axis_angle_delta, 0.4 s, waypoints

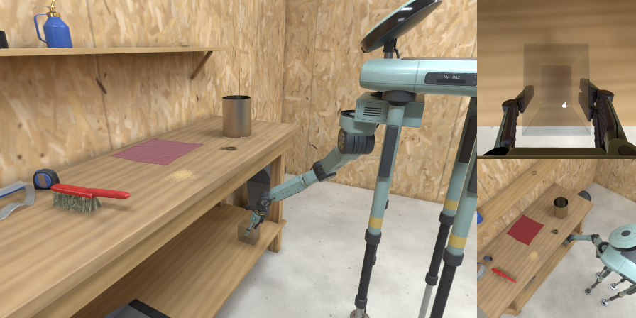R 768 -165 332, 38 0 -93, -1 -100 -1, 79. Camera 63 1183 1345, 47 -81 -35, -87 -50 -1

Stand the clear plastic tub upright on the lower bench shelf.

position: 0.0 0.1 -0.9; rotation: -0.39 -0.64 -0.66 0.2; gripper: 7.1
